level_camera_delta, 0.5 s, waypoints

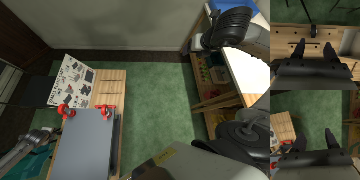R 266 340 327, 1 91 42, 100 0 -2, 58. L -573 707 -48, -34 94 5, 15 0 99, 56. Base. Head -29 69. Camera 869, 0 93 36, 100 0 0

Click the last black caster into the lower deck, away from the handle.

R500501500 L474577497500484500500 B500500500
